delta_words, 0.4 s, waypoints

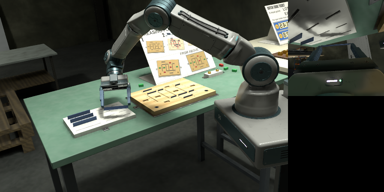R -158 447 1035, 2 63 -77, 100 0 3, 97. Base. Camera 517, -4 38 92, 100 10 0

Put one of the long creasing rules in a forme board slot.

R right 1 up 32 near 33 tipaway 24 ccw 7 tipleft 3 close 10 B500500500
